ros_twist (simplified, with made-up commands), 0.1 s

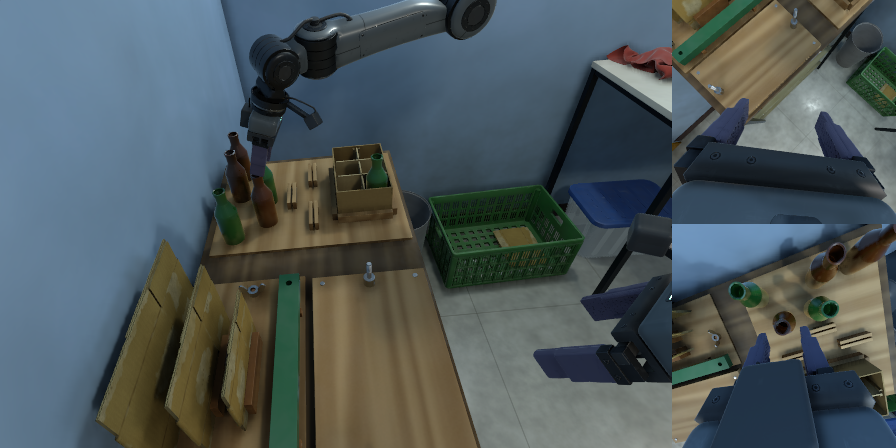R 544 -453 167, 25 -19 -95, -63 -78 0, 45. L 446 144 214, 10 -55 -83, -99 -10 -5, 94. Base. Camera 759 192 593, -37 -63 -68, -83 56 -7

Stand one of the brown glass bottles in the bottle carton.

right_twist: {linear: {x: 0.011, y: -0.007, z: 0.001}, angular: {x: 0.00, y: 0.00, z: 0.00}}
right_gripper: {position: 0.045}
left_twist: {linear: {x: 0.000, y: 0.000, z: 0.000}, angular: {x: 0.00, y: 0.00, z: 0.00}}
left_gripper: {position: 0.094}
cmd_vel: {linear: {x: 0.000, y: 0.000}, angular: {z: 0.00}}
